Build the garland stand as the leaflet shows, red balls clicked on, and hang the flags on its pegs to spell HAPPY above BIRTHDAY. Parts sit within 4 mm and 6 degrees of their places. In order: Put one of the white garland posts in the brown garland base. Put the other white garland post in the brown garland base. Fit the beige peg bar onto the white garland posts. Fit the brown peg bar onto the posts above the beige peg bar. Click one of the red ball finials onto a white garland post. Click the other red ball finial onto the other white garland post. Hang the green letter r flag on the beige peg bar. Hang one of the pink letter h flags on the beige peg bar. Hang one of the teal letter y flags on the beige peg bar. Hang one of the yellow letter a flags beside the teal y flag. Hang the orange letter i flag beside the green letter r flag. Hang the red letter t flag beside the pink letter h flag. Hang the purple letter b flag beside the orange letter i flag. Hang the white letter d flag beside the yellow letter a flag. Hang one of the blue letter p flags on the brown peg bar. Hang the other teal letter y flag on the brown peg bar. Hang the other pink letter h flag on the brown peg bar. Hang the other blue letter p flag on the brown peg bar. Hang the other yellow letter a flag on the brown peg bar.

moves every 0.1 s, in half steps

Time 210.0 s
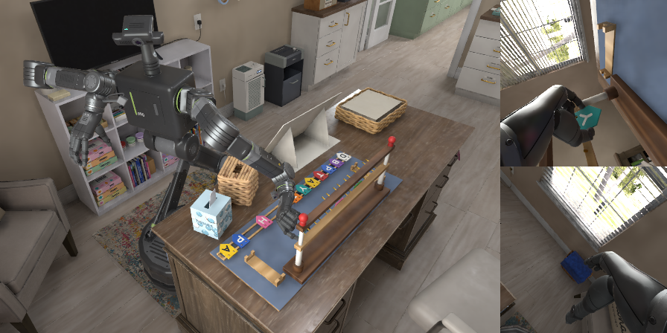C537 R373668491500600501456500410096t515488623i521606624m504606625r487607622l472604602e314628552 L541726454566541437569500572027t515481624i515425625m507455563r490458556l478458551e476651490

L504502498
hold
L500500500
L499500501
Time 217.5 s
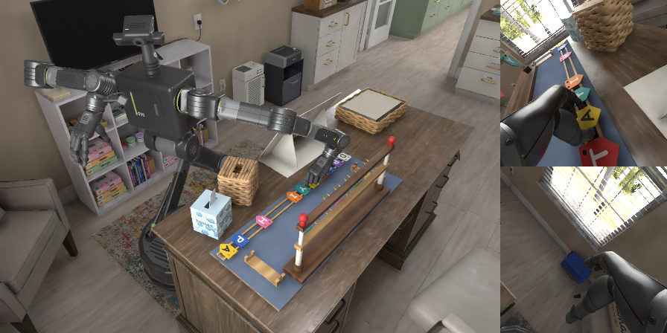C537 R373668491500600500456500410096t515488623i521606624m504606625r487607622l472604602e314628552 L566754551490599510569500572026t515482624i515425626m507457572r490459564l479461558e528671541

L496472496499500499500t501487498i501513498m500500497r500500497l501499497
L494454480493500493500m500500497r500500497
L487448450485500484500m500500497l500500498
L477452419476500473500m500500497r500500497l500500498
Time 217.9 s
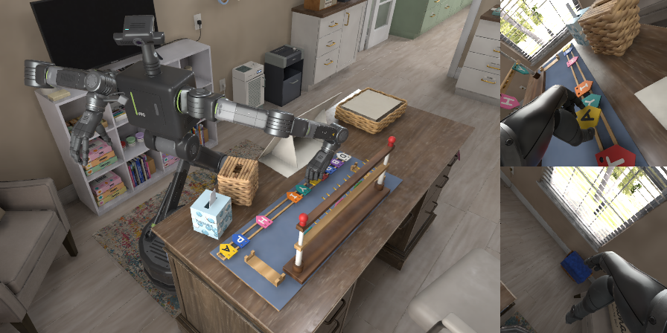C537 R374668492500600500456500410096t515488623i521606624m504606625r487607622l472604602e314628552 L565745544498600502569500572025t515481624i515425626m507457568r490460561l479460555e525668531

L470462396467500465500
L470470385463502460500m500500497r500499497l500499498
L470474382462502462500
L471474384462500462500e429476426
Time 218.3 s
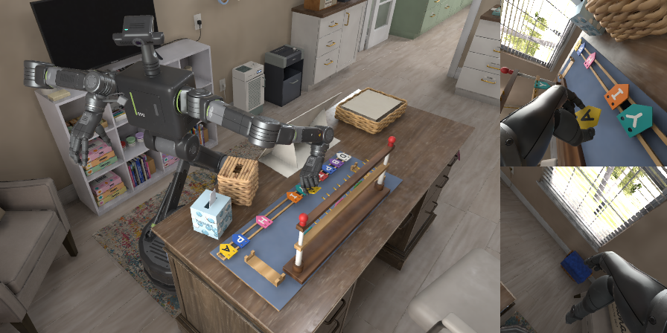C537 R373668491500600501456500410096t515488623i521606624m504606625r487607622l472604602e314628552 L560739522522595479569499572025t515481624i515425626m507457565r490459558l479460552e511664511

L471476384462500462500m500499498r500499498l500499499e429474435
L471478384462500459500e431470445
L470478382462500459500e437466456
L473476385463500460500m500499499r499499499l500499499e442468463
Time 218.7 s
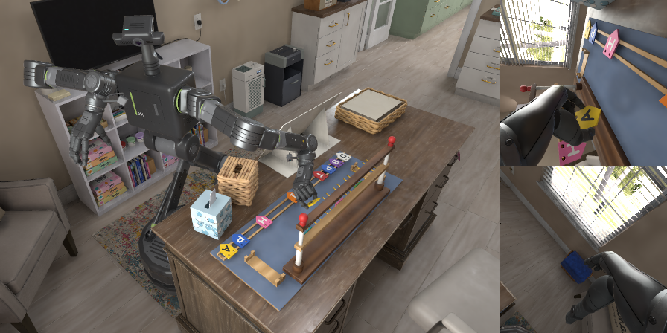C537 R373668491500600501456500410096t515488623i521606624m504606625r487607622l472604602e314628552 L555732493550572453569499572026t515481624i515425626m507456563r490458556l478459551e497658499

L474478386463502463500e448472471
L476482399466502466500e460480479
L480486416472500471500
L485490437479500478500
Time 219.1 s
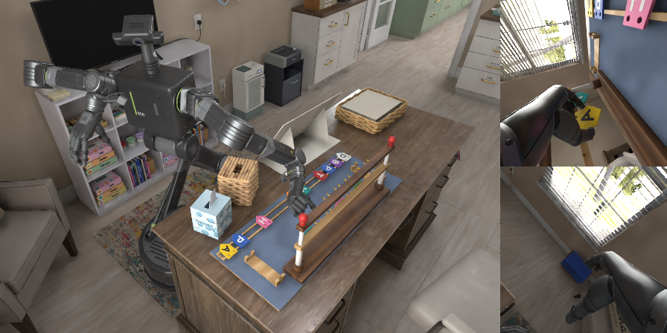C537 R373668491500600501456500410096t515488623i521606624m504606625r487607622l472604602e314628552 L551727472564547439569500572026t515481624i515425626m507455563r490457556l478458551e488654494

L488494454485500484500
L492494471488500489500e500486503
L495498487
hold
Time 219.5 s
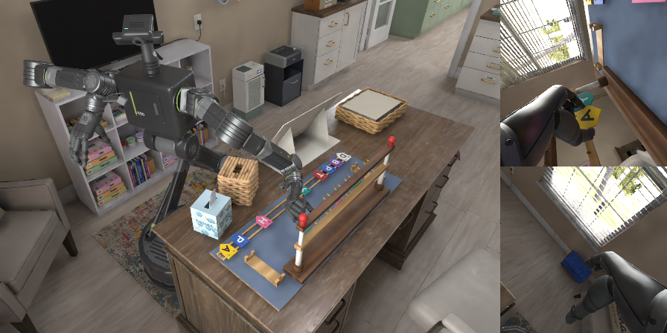C537 R373668491500600501456500410096t515488623i521606624m504606625r487607622l472604602e314628552 L550726467567539436569500572026t515481624i515425626m507455563r490457556l478458551e487652494

hold
L499500501
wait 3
L500500503
hold
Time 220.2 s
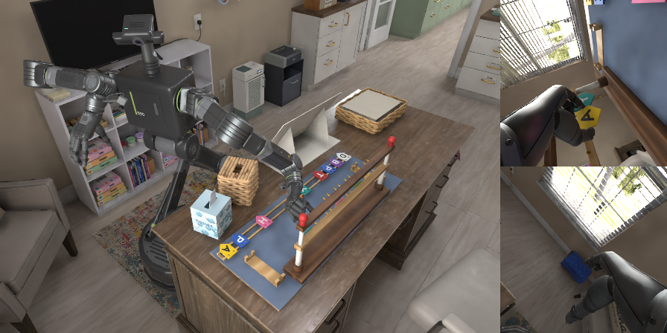C537 R373668491500600501456500410096t515488623i521606624m504606625r487607622l472604602e314628552 L550726467566539436569500572026t515481624i515425626m507455563r490457556l478458551e487652494

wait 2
L501502501
L504502501499500499500
L504504498
L506502497
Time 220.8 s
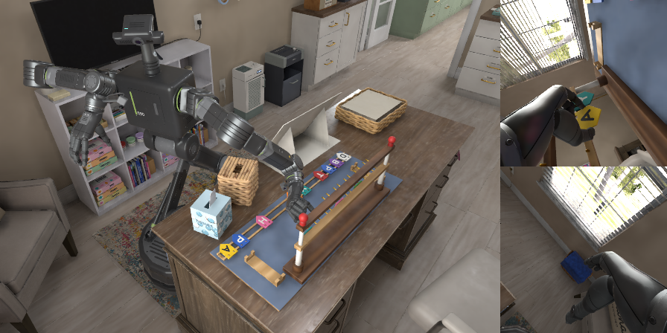C537 R373668491500600501456500410096t515488623i521606624m504606625r487607622l472604602e314628552 L551726467567538436569500572026t515481624i515425626m507455563r490457556l478458551e487652494

L503502497
L503502497
L503502497
L504502498
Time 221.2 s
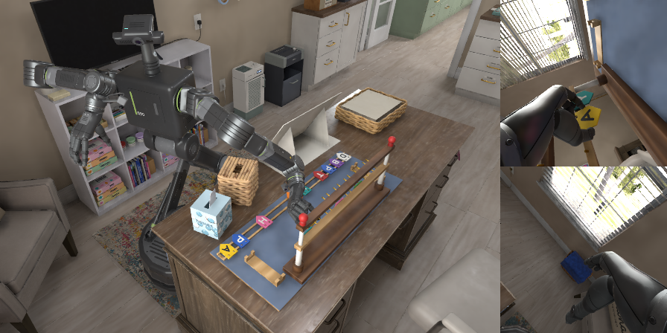C537 R373668491500600501456500410096t515488623i521606624m504606625r487607622l472604602e314628552 L552726466567538436569500572026t515481624i515425626m507455563r490457556l478458551e488653494

L504502498
hold
L500502500
hold
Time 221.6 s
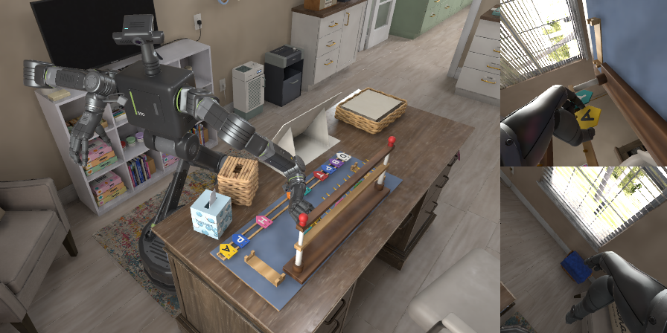C537 R373668491500600501456500410096t515488623i521606624m504606625r487607622l472604602e314628552 L553726465567538436569500572026t515481624i515425626m507455563r490457556l478458551e488653494

hold
hold
L504500498
L507502495500498500500
L508502494
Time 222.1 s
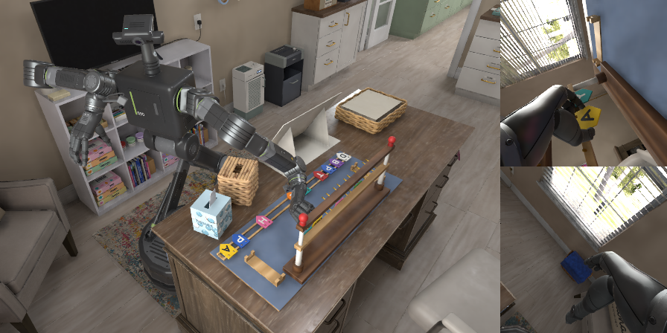C537 R373668491500600501456500410096t515488623i521606624m504606625r487607622l472604602e314628552 L554727464567539437569500573026t515481624i515425626m507455563r490457556l478458551e488653495

L505502494
L506504497
L503504497
L501502499
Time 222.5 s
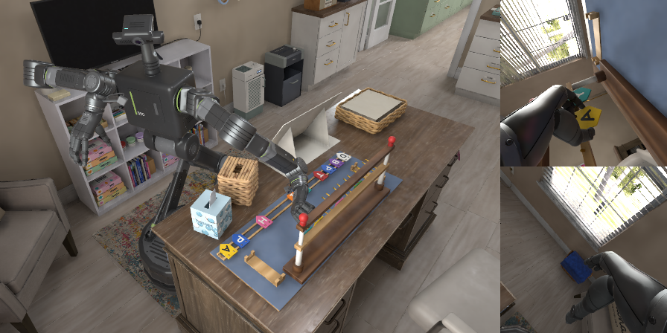C537 R373668491500600501456500410096t515488623i521606624m504606625r487607622l472604602e314628552 L555727463567539437569500573026t515481624i515425626m507455563r490457556l478458551e489654495

L500502500
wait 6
L500502503
hold
L499502501
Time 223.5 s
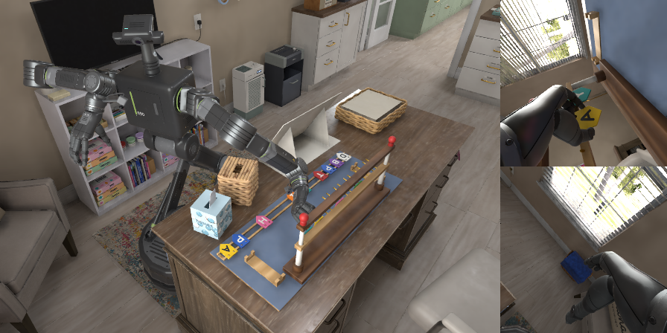C537 R373668491500600501456500410096t515488623i521606624m504606625r487607622l472604602e314628552 L555727463567538437569500573026t515481624i514425626m507455563r490457556l478458551e489654495

hold
hold
Lt501490498i502510498
Lt500496500i500504500
Lt500501500i500499500
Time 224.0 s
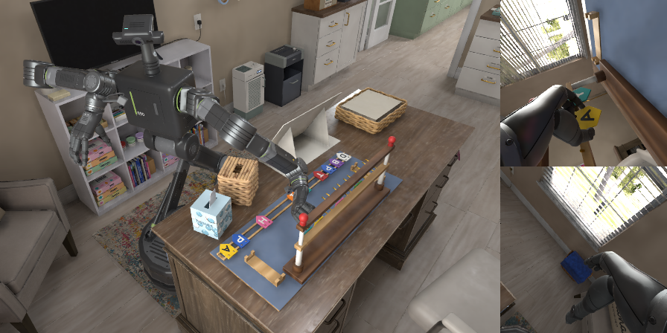C537 R373668491500600501456500410096t515488623i521606624m504606625r487607622l472604602e314628552 L555727463567538437569500573027t515482625i514424626m507455563r490457556l478458551e489654495

Lt500501500i500499500
Lt500502500i500499500
Lt500502500i500498500
Lt500503500i500498500
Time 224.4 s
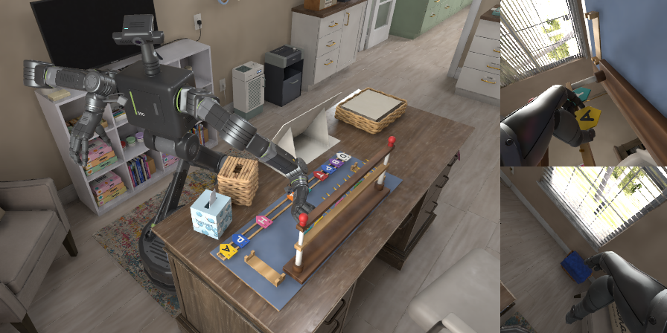C537 R373668491500600501456500410096t515488623i521606624m504606625r487607622l472604602e314628552 L555727463567539437569500573030t515484625i514423626m507455563r490457556l478458551e489654495

Lt500502500i500498500m500500501r500500501l500501501
L497500503t500501500m500501505r500501504l500502503
L486500512i501500500m500502507r501503505l501502505
L471498525501500501500t501499500m500502508r500502506l501503504
L450502533509500511500m500500506r500501503l501501505
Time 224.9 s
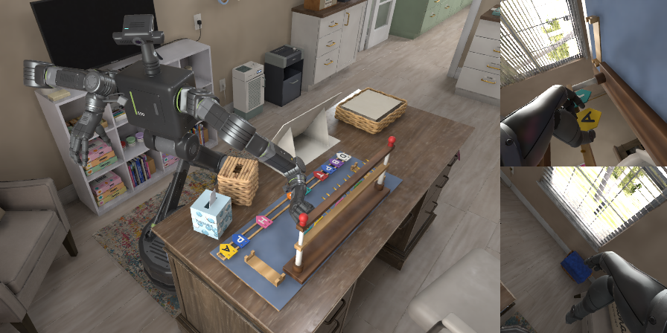C537 R373668491500600501456500410096t515488623i521606624m504606625r487607622l472604602e314628552 L553727465567539437569500573031t515485625i515421626m507457570r490460561l478461555e488653494

L433508534521500522500r500500502
L425516526528500531500m500499502r500500502
L424522517536500538500r500500502l500500502
L426526513538502541500r500500502
